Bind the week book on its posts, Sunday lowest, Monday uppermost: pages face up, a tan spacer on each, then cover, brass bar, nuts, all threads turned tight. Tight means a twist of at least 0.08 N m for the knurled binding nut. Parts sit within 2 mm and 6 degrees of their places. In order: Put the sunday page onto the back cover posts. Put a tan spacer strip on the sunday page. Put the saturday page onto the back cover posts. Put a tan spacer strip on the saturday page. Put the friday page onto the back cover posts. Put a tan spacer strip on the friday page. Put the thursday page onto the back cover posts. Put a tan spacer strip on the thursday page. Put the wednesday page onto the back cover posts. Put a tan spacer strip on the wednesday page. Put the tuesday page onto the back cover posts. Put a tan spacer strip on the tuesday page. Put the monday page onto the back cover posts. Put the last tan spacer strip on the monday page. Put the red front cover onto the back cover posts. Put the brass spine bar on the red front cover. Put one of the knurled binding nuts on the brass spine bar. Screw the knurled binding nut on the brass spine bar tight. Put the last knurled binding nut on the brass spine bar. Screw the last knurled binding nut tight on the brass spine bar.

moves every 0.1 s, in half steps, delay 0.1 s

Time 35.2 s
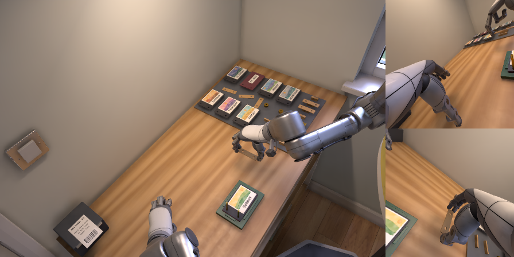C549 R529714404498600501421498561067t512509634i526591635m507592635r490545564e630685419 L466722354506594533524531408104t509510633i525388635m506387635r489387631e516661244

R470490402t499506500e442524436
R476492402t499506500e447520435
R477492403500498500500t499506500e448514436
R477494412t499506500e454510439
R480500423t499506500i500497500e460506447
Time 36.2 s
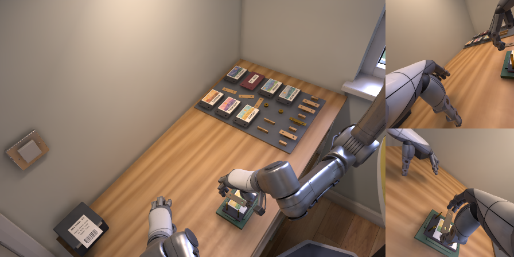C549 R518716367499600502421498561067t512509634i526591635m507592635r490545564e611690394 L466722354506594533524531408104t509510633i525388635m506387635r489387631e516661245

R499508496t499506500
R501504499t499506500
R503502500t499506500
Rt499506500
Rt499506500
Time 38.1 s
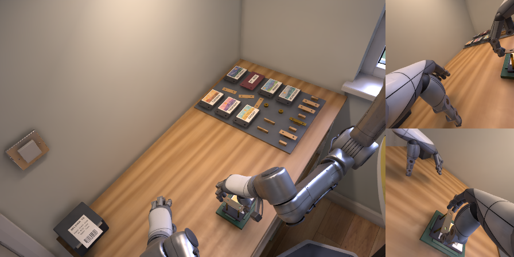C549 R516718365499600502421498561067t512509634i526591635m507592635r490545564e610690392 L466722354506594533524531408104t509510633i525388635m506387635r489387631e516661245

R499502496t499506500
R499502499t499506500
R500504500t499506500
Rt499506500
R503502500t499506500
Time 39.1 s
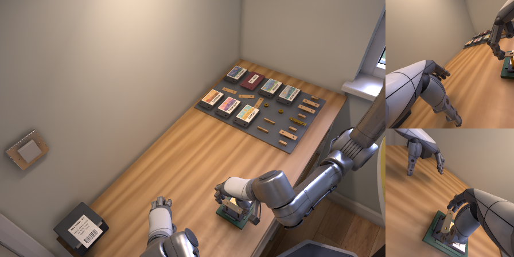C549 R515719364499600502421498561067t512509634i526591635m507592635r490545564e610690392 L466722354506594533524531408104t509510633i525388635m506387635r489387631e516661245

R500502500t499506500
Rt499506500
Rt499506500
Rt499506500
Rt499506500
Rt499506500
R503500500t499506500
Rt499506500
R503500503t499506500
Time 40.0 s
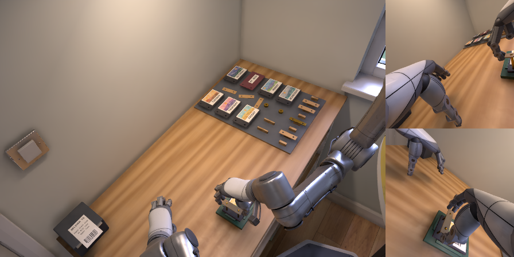C549 R515720364499600502421498561067t512509634i526591635m507592635r490545564e609690391 L466722354506594533524531408104t509510633i525388635m506387635r489387631e516661245

Rt499506500
R504502502t499506499
R506502500t499506499
Rt499505500
R500500500t499505500m500497499
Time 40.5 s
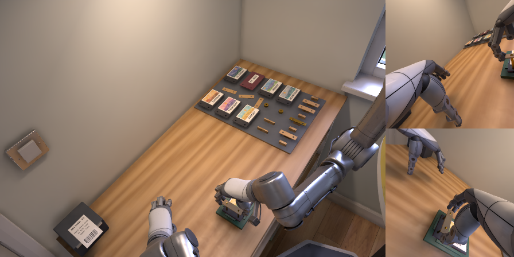C549 R515721364499600502421498561067t512509634i526591635m507592635r490545564e610690392 L466722354506594533524531408104t509510633i525388635m506387635r489387631e516661245

R499502501t499506500
R501502501t499506500
R504502502t499506500m500498500
R504502502t499506500
R503502500t499506500
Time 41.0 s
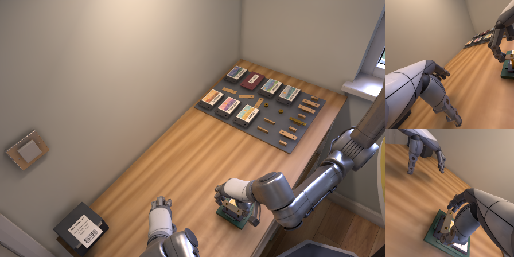C549 R515721364499600502421498561067t512508634i526591635m507592635r490545564e610690392 L466722354506594533524531408104t509510633i525388635m506387635r489387631e516661245

R501504501t499506500
R501510501t499506500
R503516500t499506500
R503520500t499506500e501500510
R504522502t499506500
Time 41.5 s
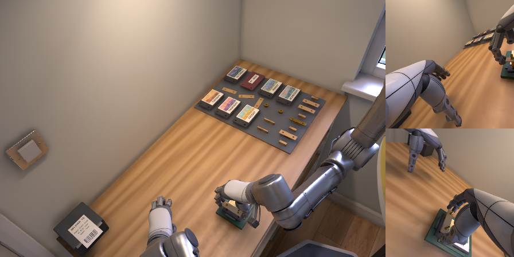C549 R515725364499600502421498561067t512509634i526591635m507592635r490545564e610690392 L466722354506594533524531408104t509510633i525388635m506387635r489387631e516661245

R503520503499500501500t499506500
R501518501t499506500
R503512500t499506500
R503508500t499506500
R501504501t499506500
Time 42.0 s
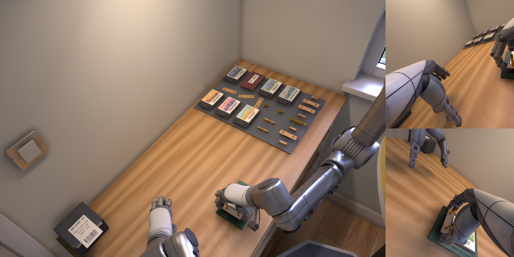C549 R515729364498600501421498561067t512509634i526591635m507592635r490545564e611690393 L466722354506594533524531408104t509510633i525388635m506387635r489387631e516661245

Rt499506500
Rt499506500
Rt499506500
Rt499504500i500498500
Rt500501500i500499500m500499500
R503498500t500499500i500501500m500501500
R503496500
R503494500i500501500m500501500
R501488501t500499500i500502500m500502500
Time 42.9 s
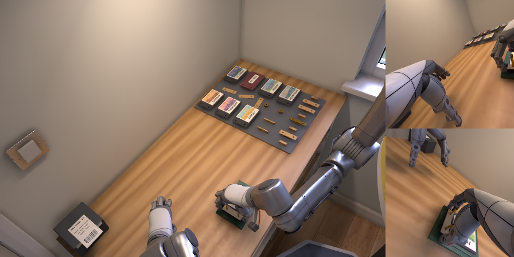C549 R515729364498600501421498561069t511507634i526592635m507592635r490545564e611690393 L466722354506594533524531408104t509510633i525388635m506387635r489387631e516661245

R501482501t499497500i500503500m500503500
R503472500i500503500m500503500
R504460502t500499500i500503500m500503500r500499503
R504440510r500499505e486500505
R505430526r500499505e484498515
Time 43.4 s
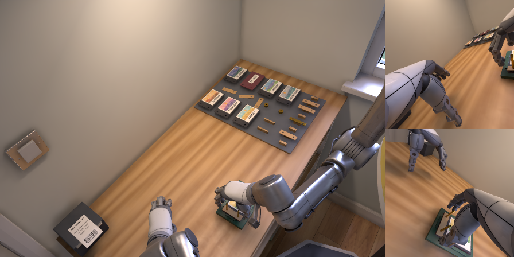C549 R515720364498600501421498561075t511505634i526596635m507597635r490544567e610690393 L466722354506594533524531408104t509510633i525388635m506387635r489387631e516661244

R508450558r500500504
R510480589
R514496605e529492569
R515500607e530490573
R515502607e533486570
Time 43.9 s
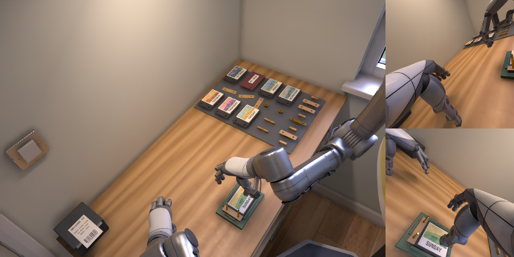C549 R517713384498600501421498561076t511505634i526597635m507597635r490544571e615689407 L466722354506594533524531408104t509510633i525388635m506387635r489387631e516661244

R514504605e533484567
R514502605e532480566
R514502605e532478563
R514502605e532474563
R514502605e532472560
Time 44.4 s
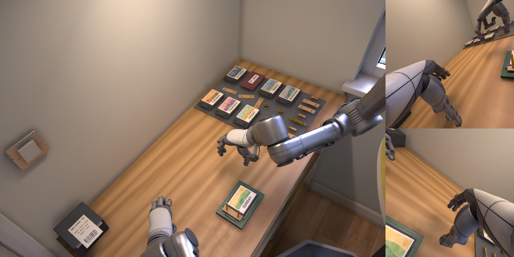C549 R521715413498600501421498561076t511505634i526597635m507597635r490544571e625683425 L466722354506594533524531408104t509510633i525388635m506387635r489387631e516661244

R514502605e530468557
R515502604e528466556
R515502604e525466553
R515502604e523466550
R513500604e520464547
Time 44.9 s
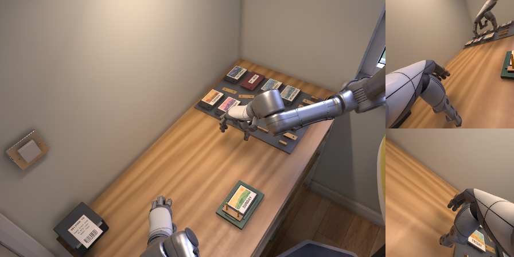C549 R524716442498600501421498561076t511505634i526597635m507597635r490544571e633674440 L466722354506594533524531408104t509510633i525388635m506387635r489387631e516661244

R513500604e517464544
R514502605501502501500e514464541
R515502604e510464540
R514500602
R514500602
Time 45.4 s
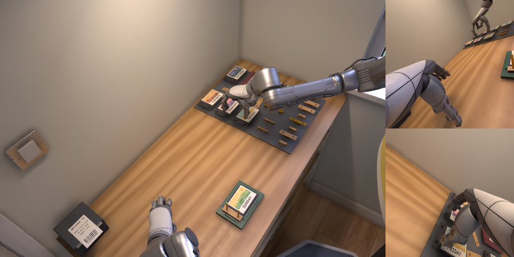C549 R528717470498600501421498562076t511505634i526597635m507597635r490544571e638664452 L466722354506594533524531408104t509510633i525388635m506387635r489387631e516661244

R514502602
R513500604
R514500602
R514500602
R514500602
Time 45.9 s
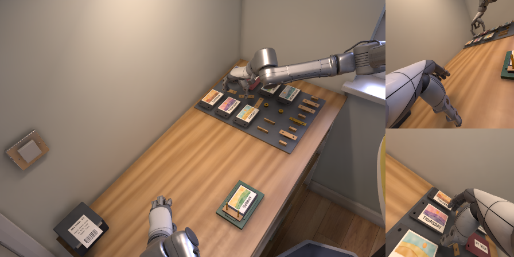C549 R531718502498600500421498562076t511505634i526597635m507597635r490544571e636654460 L466722355506594533524531408104t509510633i525388635m506387635r489387631e516661244

R513500601e472464532
R514500599
R514500602
R514500599
R513500595
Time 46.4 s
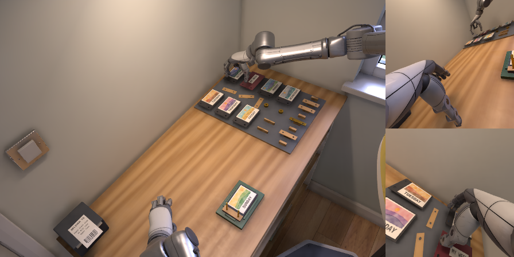C549 R534719528498600500421498562076t511505634i526597635m507597635r490544571e627645468 L466722355506594533524531408104t509510633i525388635m506387635r489387631e516661244

R511502578
R508504558
R506510536
R504512516
R501508504
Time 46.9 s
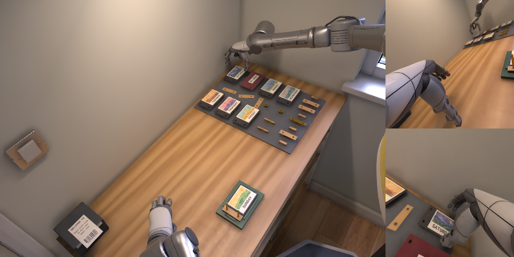C549 R536722545498600500421498562076t511505634i526597635m507597635r490544571e616642471 L466722355506594533524531408104t509510633i525388635m506387635r489387631e516661244

hold
hold
hold
R502496496
R502498496
R500506497
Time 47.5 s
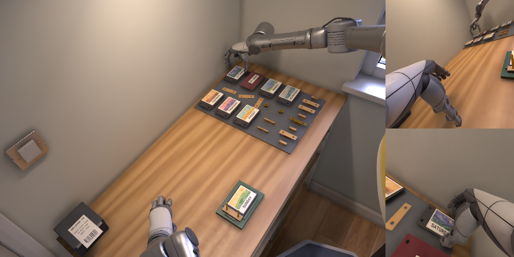C549 R536723545498600501422498562076t511505634i526597635m507597635r490544571e615642470 L466722355506594533524531408104t509510633i525388635m506387635r489387631e516661244

R499516496
R497524494
R500526494
R502520496
R502514496
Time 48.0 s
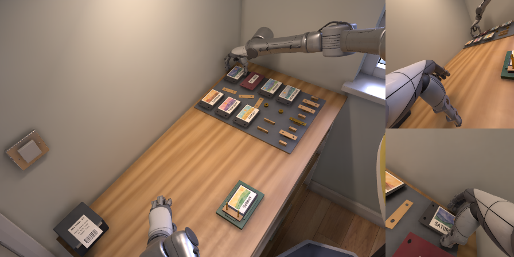C549 R536729545498600501421498562076t511505634i526597635m507597635r490544571e611645468 L466722355506594533524531408104t509510633i525388635m506387635r489387631e516661244

R502508496
R502504496
hold
R503498497
hold
hold
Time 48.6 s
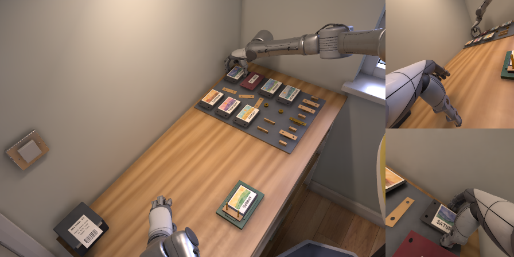C549 R536731545498600501422498562076t511505634i526597635m507597635r490544571e609646468 L466722355506594533524531408104t509510633i525388635m506387635r489387631e516661244

hold
hold
R500496494
R500494492
hold
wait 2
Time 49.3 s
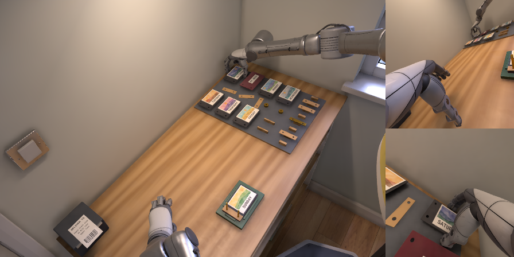C549 R536731545498600501422498562075t511505634i526597635m507597635r490544571e610646468 L466722355506594533524531408104t509510633i525388635m506387635r489387631e516661244

Rt500502500i499498500m500498500
Rt501505500i499495500m500495500
Ri500495500
Rt501505500i500495500m500495500
Rt500499500i500499500m500495500
Rt500504500i500498500m500499500
Rt500508500i500498500m500499500r500500497
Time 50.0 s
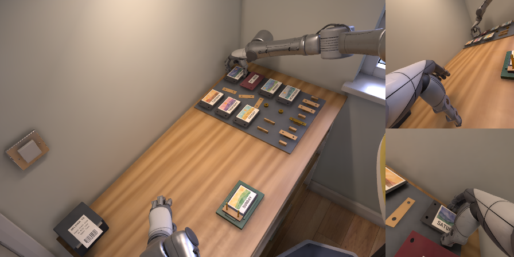C549 R536731545498600501422498562068t512507634i526592635m507591635r490544571e610646468 L466722355506594533524531408104t509510633i525388635m506387635r489387631e516661244

Rt501509500i500497500
Rt500508500i500496500m500497500r500500497
Rt500507500m500496500r500500497
Rt500507500r500500497
Rt500507500r500500497
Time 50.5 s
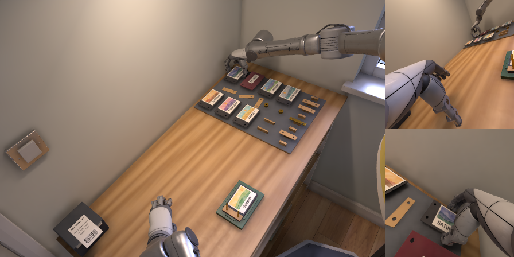C549 R536731545498600501422498562066t512509634i526592635m507592635r490544566e610646468 L466722355506594533524531408104t509510633i525388635m506387635r489387631e516661244

hold
R502494496t500507500r500501498
R502486496
R502478496
R502468496
R502458490
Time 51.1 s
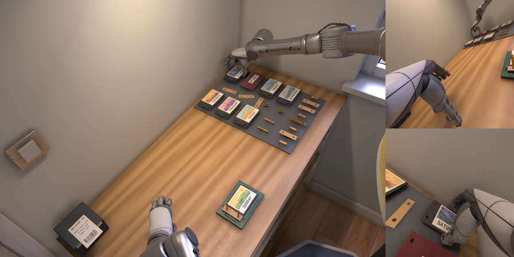C549 R536728544498600501422498562066t512509634i526592635m507592636r490545563e613645469 L466722355506594533524531408104t509510633i525388635m506387635r489387631e516661244

R501448475
R498446455
R496462426500498500500
R493480405
R493492394
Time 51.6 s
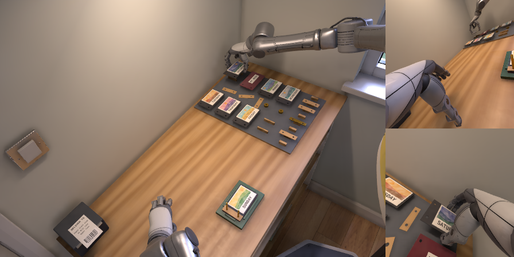C549 R535717533498600502421497561066t512509634i526592635m507592636r490545563e629644469 L467722355506594533524531408104t509510633i525388635m506387635r489387631e516661244

R493496391
R492496389
R492496389e525528477
R493496391
R493496391
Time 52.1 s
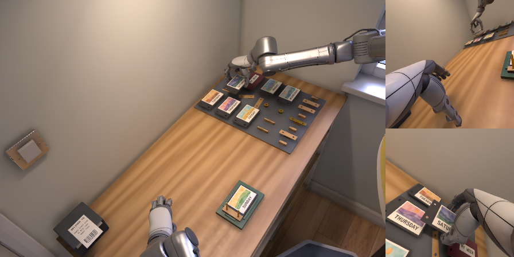C549 R532716504498600502421497562066t512509634i526592635m507592636r490545563e638652462 L466722355506594533524531408104t509510633i525388635m506387635r489387631e516661244

R490496391
R492496389
R492496392
R493496394e494532470
R492494392
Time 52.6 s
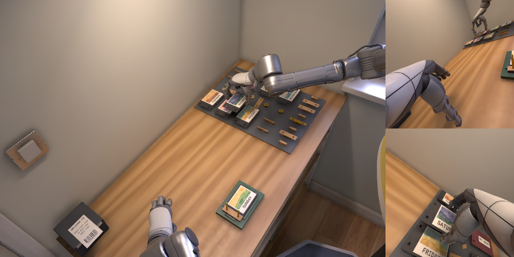C549 R530715475498600502421497562066t512509634i526592635m507592636r490545563e640662452 L466722355506594533524531408104t509510633i525388635m506387635r489387631e516661244

R493494391
R495496392
R495496392
R495496392e477536461
R495494392500498500500
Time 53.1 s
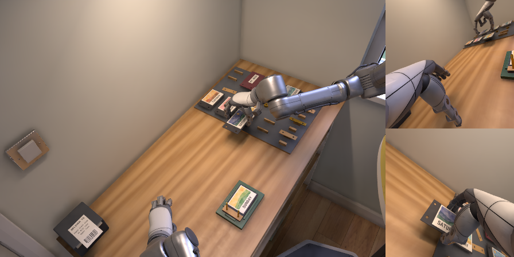C549 R528714446498600502421497561066t512509634i526592635m507592636r490545563e637672441 L466722354506594533524531408104t509510633i525388635m506387635r489387631e516661244

R496494394
R499496394
R500496392e470534445
R500496392e469530447
R502496394e469528441
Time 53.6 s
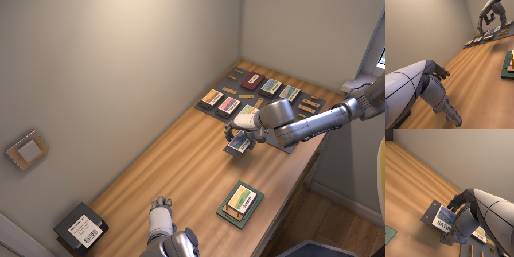C549 R527713414497600502421497561066t512509634i526592635m507592636r490545563e630682426 L466722354506594533524531408104t509510633i525388635m506387635r489387631e516661244

R503496395e471528437
R503496395e469526435
R503496398e471522437
R503498410
R501504422
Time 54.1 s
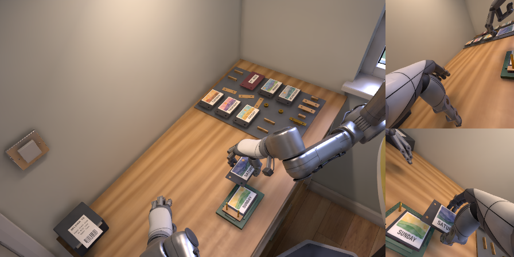C549 R527712389498600502421497561066t512509634i526592635m507592636r490545563e623689409 L466722354506594533524531408104t509510633i525388635m506387635r489387631e516661244

R497514445
R495520466499498499500
R496520482
R497516491
R499510496
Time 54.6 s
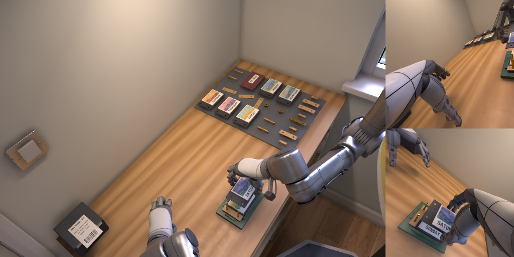C549 R526716377499600502420498560066t512509634i526592635m507592636r490545563e621690402 L466722354506594533524531408104t509510633i525388635m506387635r489387631e516661244

R500506497
R500502497
hold
hold
hold
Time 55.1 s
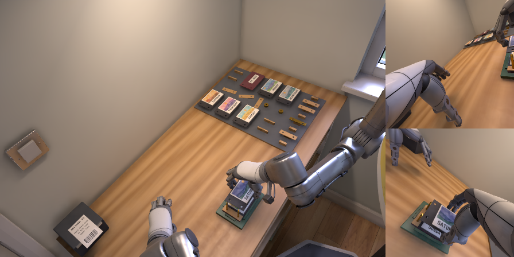C549 R525718377498600502420498560066t512509634i526592635m507592636r490545563e621690402 L466722354506594533524531408104t509510633i525388635m506387635r489387631e516661244

hold
hold
R504500504
hold
R503500503
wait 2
R500498497
R496496493500502500500e486500500
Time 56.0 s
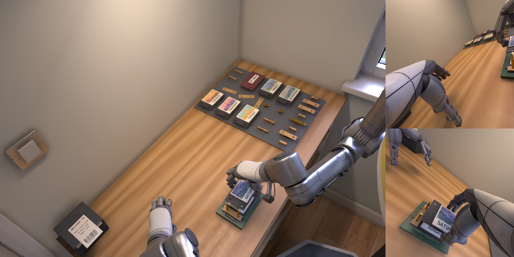C549 R526718377498600502420498560066t512509634i526592635m507592636r490545563e621690402 L466722354506594533524531408104t509510633i525388635m506387635r489387631e516661244

R493498490
R492500488
R495502491
R497502494
R499504499
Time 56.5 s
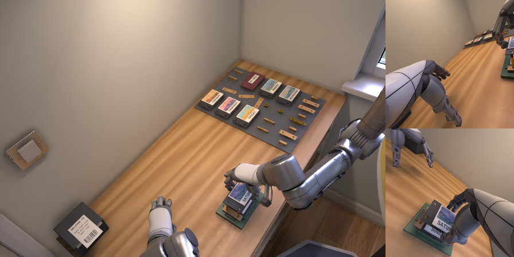C549 R523718375499600502421498561066t512509634i526592635m507592636r490545563e619690401 L466722354506594533524531408104t509510633i525388635m506387635r489387631e516661244

R501504501
R501502501
hold
R501500501
R503500503
R504500502
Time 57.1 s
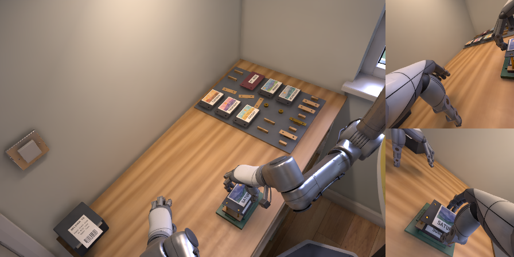C549 R523719375499600502421498561066t512509634i526592635m507592636r490545563e619690401 L466722354506594533524531408104t509510633i525388635m506387635r489387631e516661244

R506500500
R504502499
R503502500
R501502501
R501500501
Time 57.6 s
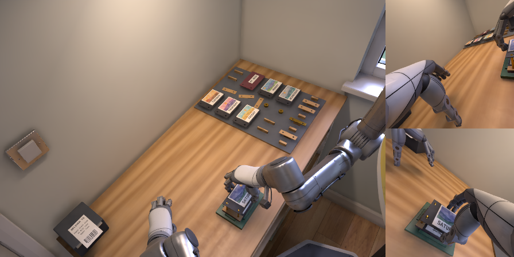C549 R523720374499600502421498561066t512509634i526592635m507592636r490545563e619690401 L466722354506594533524531408104t509510633i525388635m506387635r489387631e516661244

hold
hold
R501498499
R499498499499502501500
R500500500
R503502503
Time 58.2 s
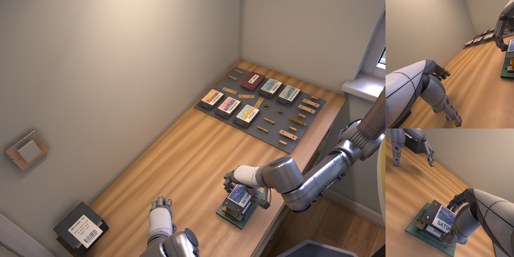C549 R523720374498600501421498562066t512509634i526592635m507592636r490545563e619690400 L466722354506594533524531408104t509510633i525388635m506387635r489387631e516661244

hold
R506500500
R504500499
R501500499
R500502500
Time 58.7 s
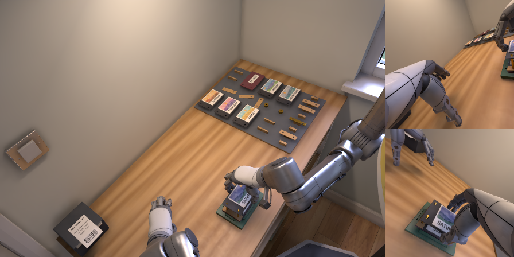C549 R523721374498600501421498562066t512509634i526592635m507592636r490545563e619690400 L466722354506594533524531408104t509510633i525388635m506387635r489387631e516661244

R501502501
R501502501
R503502500
R503502500
R503504500
